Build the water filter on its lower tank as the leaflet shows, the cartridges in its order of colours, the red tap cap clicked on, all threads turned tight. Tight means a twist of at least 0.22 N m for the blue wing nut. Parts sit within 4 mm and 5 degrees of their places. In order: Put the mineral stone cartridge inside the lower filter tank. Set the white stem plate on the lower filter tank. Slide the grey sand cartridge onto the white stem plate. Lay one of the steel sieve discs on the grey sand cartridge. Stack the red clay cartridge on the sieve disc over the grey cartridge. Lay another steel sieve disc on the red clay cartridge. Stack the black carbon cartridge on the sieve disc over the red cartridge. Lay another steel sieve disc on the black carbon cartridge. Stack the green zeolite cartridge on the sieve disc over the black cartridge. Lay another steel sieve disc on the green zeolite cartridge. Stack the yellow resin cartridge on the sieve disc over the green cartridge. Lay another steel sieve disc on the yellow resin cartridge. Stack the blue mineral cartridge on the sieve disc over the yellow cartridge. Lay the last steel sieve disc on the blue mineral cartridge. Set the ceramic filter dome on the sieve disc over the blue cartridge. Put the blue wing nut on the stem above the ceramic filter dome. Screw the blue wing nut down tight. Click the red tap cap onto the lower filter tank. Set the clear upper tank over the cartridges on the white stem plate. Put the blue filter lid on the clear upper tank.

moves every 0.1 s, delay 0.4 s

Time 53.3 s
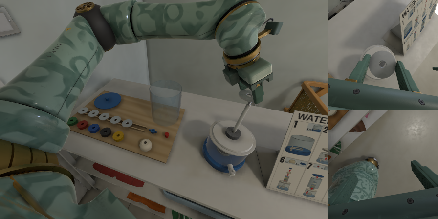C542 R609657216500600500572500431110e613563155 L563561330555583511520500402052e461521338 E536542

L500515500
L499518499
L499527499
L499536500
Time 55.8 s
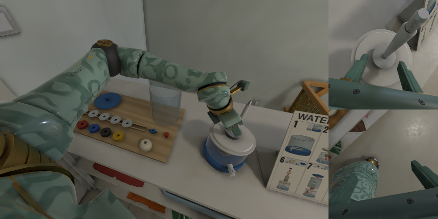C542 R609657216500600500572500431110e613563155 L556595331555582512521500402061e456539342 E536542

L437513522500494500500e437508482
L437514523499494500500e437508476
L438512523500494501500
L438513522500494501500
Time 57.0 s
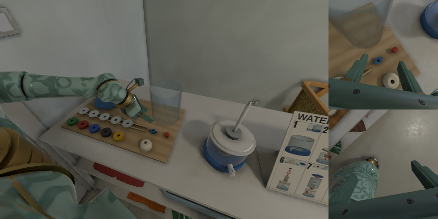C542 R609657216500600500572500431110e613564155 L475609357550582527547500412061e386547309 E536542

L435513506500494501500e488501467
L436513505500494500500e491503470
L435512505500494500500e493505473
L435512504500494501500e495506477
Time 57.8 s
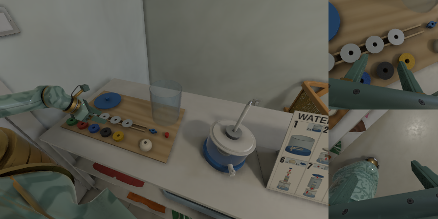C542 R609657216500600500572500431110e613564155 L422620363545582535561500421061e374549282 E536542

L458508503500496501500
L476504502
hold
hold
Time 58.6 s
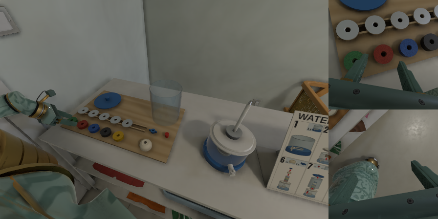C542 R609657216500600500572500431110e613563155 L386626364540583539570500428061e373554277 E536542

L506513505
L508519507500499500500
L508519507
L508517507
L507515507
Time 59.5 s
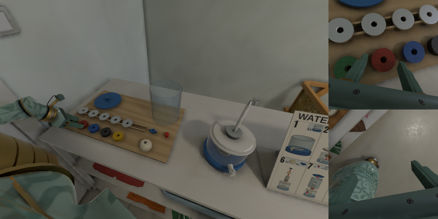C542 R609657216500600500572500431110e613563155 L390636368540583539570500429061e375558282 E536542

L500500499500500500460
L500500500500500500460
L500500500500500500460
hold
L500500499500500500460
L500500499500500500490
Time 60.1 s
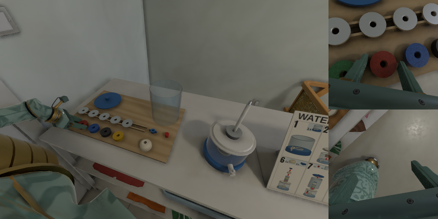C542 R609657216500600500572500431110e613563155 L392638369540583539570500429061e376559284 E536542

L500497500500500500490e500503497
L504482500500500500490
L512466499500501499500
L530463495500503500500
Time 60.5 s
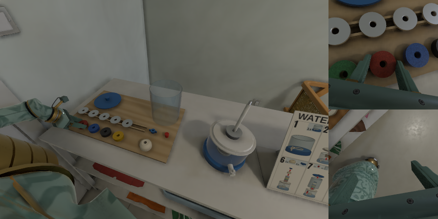C542 R609657216500600500572500431110e613563155 L392638369540583539570500429050e376559284 E536542

L548468494500505500500
L557473495500506499500e499488501
L561475494500506499500e501493506
L561475493500506499500
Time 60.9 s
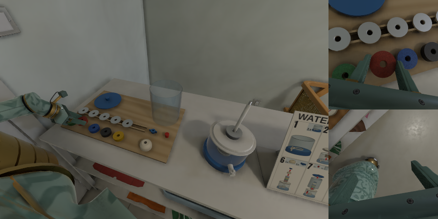C542 R609657216500600500572500431110e613563155 L396629369540583539570500428050e375556282 E536542

L561475493500507499500
L561475494500507499500
L561475493500506499500e507497523
L561475492500506500500e509500526
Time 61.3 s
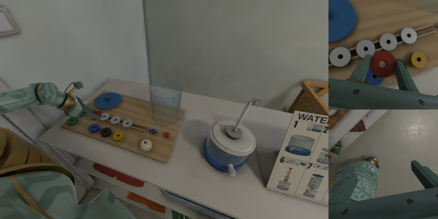C542 R609657216500600500572500431110e613563155 L420617366543583536563500423050e374550282 E536542

L560474491500506500500
L560475490500506499500
L561475488500506499500
L560474485500506499500
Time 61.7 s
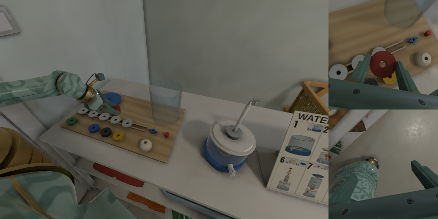C542 R609657216500600500572500431110e613563155 L450605363547583531555500416050e378546293 E536542

L559474484500506500500
L558474483500506500500
L557475481500506499500e536491538
L557474478500506499500e541487536
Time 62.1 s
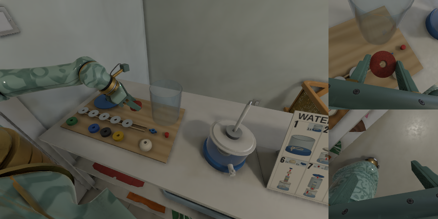C542 R609657216500600500572500431110e613563155 L473595359549583527548500412050e383545305 E536542

L556474477500506500500
L556475477500506500500
L557475476500506499500
L555475476500506499500
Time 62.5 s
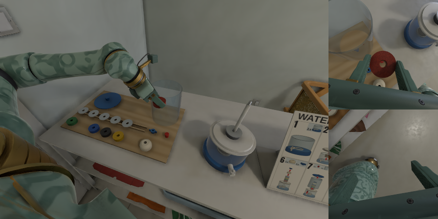C542 R609657216500600500572500431110e613564155 L502583350552583522539500408050e403542326 E536542

L555474475501506499500e557479515
L555475475500506499500
L554476477500506499500
L547478480500505500500
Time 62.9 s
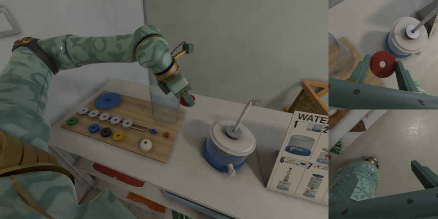C542 R609657216500600500572500431110e613564155 L523574341553583518532500405050e420537336 E536542

L535483484500504500500
L519490491
hold
hold
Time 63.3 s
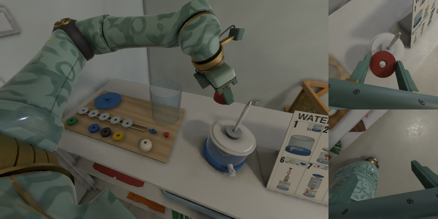C542 R609657216500600500572500431110e613563155 L547563331555583513523500403050e445528341 E536542

hold
hold
hold
L510499502501501500500
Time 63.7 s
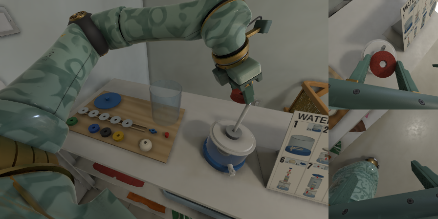C542 R609657216500600500572500431110e613563155 L554560328555583512521500402050e456525340 E536542

L521499505
L525500505
L521501504500500499500
L513503503
L506507501
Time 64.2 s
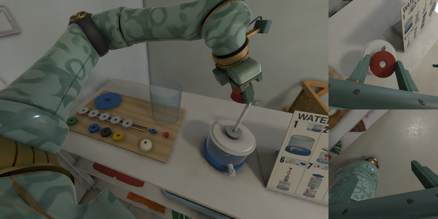C542 R609657216500600500572500431110e614563155 L558560329555583512520500402050e460525339 E536542

L502511500
L500514500
L500516500
L499518500
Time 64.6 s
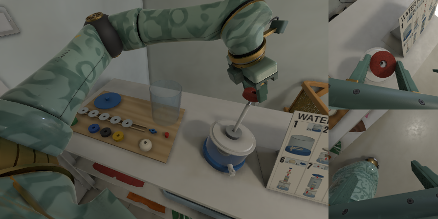C542 R609657216500600500572500431110e613563155 L565560330555583511520500402050e465526339 E536542

L499526500
L499536499
L500543500
L500545500
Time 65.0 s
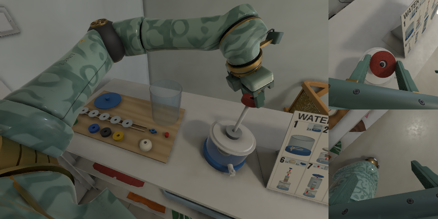C542 R609657216500600500572500431110e613563155 L566567331556582512520500402050e465529339 E536542

L499543499
L499539499
L499529500
L499518500500501500500
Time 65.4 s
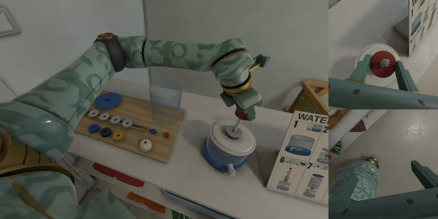C542 R609657216500600500572500431110e613563155 L566584331555582512520500402050e466540341 E536542

L499508499
hold
hold
L500500500500500500500
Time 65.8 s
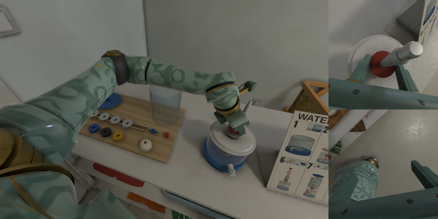C542 R609657216500600500572500431110e613563155 L566599331555582512520500402050e465548341 E536542

hold
hold
hold
L500500500500500500515
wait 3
L499498499
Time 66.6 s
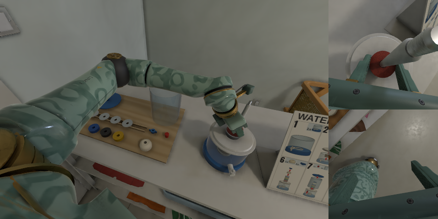C542 R609657216500600500572500431110e613563155 L566600331556582511519500402050e465548341 E536542

L491489498
L480478497
L465479500500502500500
L451490503500505501500
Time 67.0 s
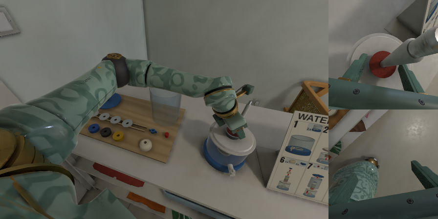C542 R609657216500600500572500431110e613563155 L566600331556582511519500402065e465548341 E536542

L443503507500507500500
L441513509500507500500
L439517510500507501500
L440517510500508501500
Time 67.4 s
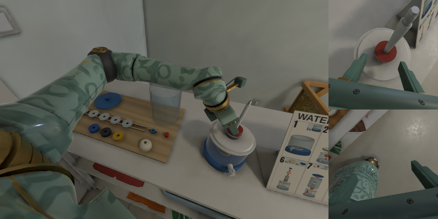C542 R609657216500600500572500431110e613563155 L555593331556582510517500402065e457545342 E536542

L440517511499508501500
L440518513499508501500
L442518516500508500500
L442518518500508500500
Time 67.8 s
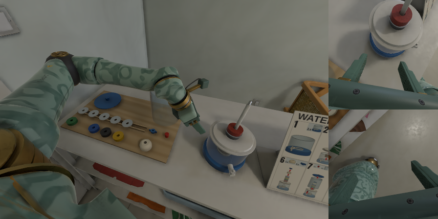C542 R609657216500600500572500431110e613563155 L529598334557582505507501400065e430547340 E536542

L444517521500508501500
L444517523500508501500
L445517526500508501500
L447517528500508501500
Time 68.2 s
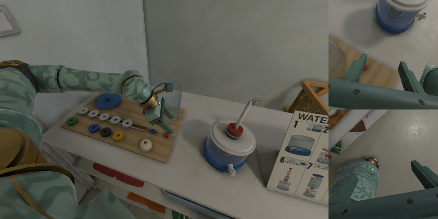C542 R609657216500600500572500431110e613563155 L501607341557582497493501400065e401548325 E536542

L448517530500508500500
L449517531500508500500
L449517531501508501500
L450516531501508501500
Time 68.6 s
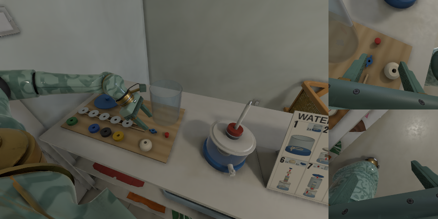C542 R609657216500600500572500431110e613563155 L480613351556582491483500401065e393547318 E536542

L456515528500507501500
L464513523500506501500
L478507514501504501500
L493502504
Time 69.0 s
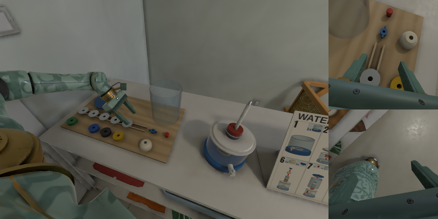C542 R609657216500600500572500431110e613563155 L457620364555582485472500404065e392547316 E536542

L500500500
hold
hold
L500500500
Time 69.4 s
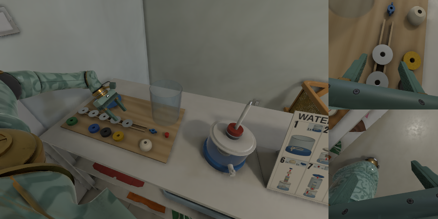C542 R609657216500600500572500431110e613563154 L444624372554582481466501406065e395550320 E536542

L502503499
L506512497499500500500
L510518495
L511519495
L510517496
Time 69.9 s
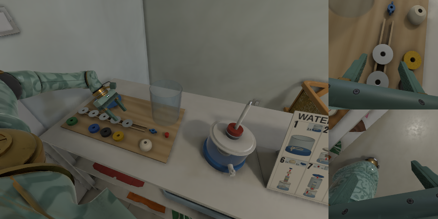C542 R609657216500600500572500431110e613563155 L444625373553583481466501406065e396550320 E536542

L509516496
L508512497
hold
hold
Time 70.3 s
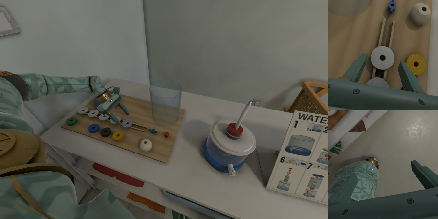C542 R609657216500600500572500431110e613563155 L448631371553583480466500406065e398552322 E536542

hold
hold
L500500500500500500460
L500500500500500500460
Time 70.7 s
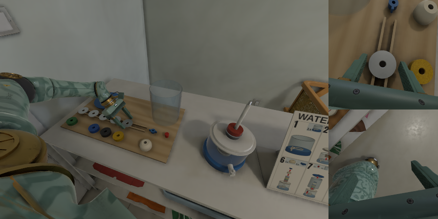C542 R609657216500600500572500431110e613563155 L451636370553583480465500406065e400554323 E536542

L500499499500500500460
L500499499500500500490
L500498500500500499490
L502486499500500500490
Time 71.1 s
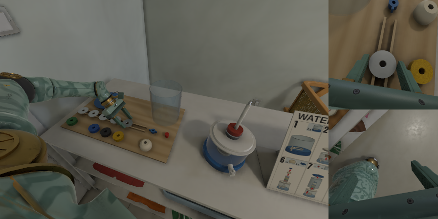C542 R609657216500600500572500431110e613563155 L451636370553583480466500406052e400554323 E536542

L505469497
L519460492500497500500
L535462486500494499500
L545465482500493500500
L549465480500493500500
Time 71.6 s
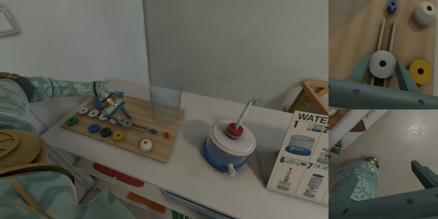C542 R609657216500600500572500431110e613563154 L451634370553582480466500406052e399553322 E536542

L550466479500492499500
L551467479499492499500
L551467479499492499500
L550467479500492499500
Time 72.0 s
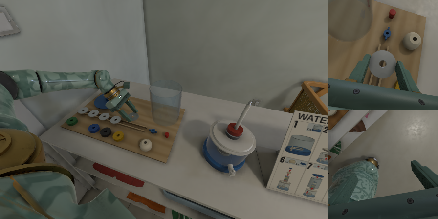C542 R609657216500600500572500431110e613563155 L465618365554583485473500404052e394548319 E536542

L549468479500492499500e520497517
L550467479499492500500e526495521
L550467479499492500500e532494523
L550468479500492500500
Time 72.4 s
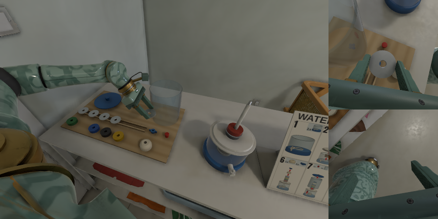C542 R609657216500600500572500431110e613563155 L487604356555583491484500401052e397548322 E536542

L550468479500492499500
L549468479500492499500
L549467479500493499500
L550467480500493500500
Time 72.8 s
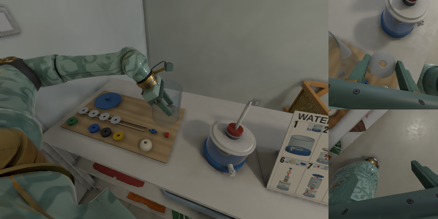C542 R609657216500600500572500431110e613563155 L511588345556583498497500400052e413545333 E536542

L549468480500492500500
L547469480500492499500e555476503
L538475483500494499500e543479499
L529481487500496500500
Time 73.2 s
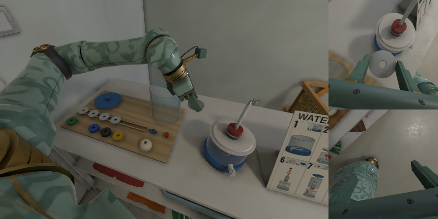C542 R609657216500600500572500431110e613563155 L533574337556583505508500400052e435539341 E536542

L516489493500497500500
L505495498
hold
L499500500
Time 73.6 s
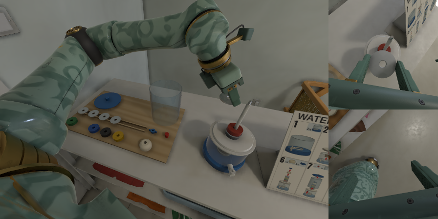C542 R609657216500600500572500431110e613563155 L552562329555583510518500402052e455530341 E536542

hold
L509501501
L519501504
L523502505501500499500
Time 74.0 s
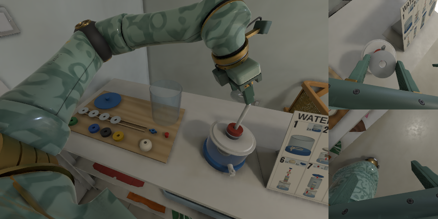C542 R609657216500600500572500431110e613563155 L555560328555583511520500402052e457529341 E536542

L521503505
L514505503
L507508501
L502511501
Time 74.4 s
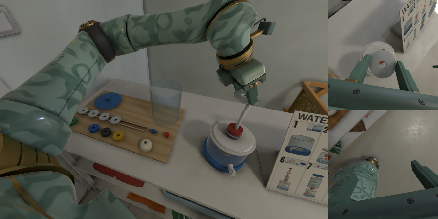C542 R609657216500600500572500431110e613563155 L560561329555583511520500402052e463530340 E536542

L500512500
L500513500
L500515500
L499521500
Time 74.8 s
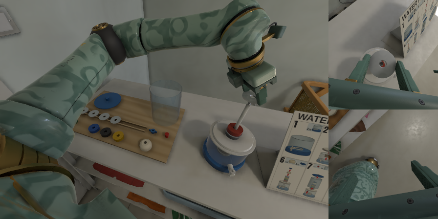C542 R609657216500600500572500431110e613563155 L565563330556582512520500402052e466531340 E536542

L499528500
L499535500
L500540499500501500500
L500540499
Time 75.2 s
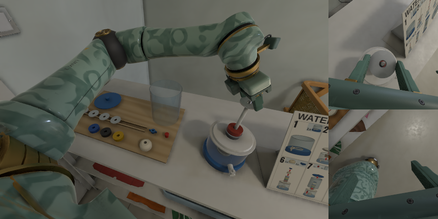C542 R609657216500600500572500431110e613563155 L566569331556582512520500402052e466534340 E536542

L499535500
L499527500
L499518499
L500509499
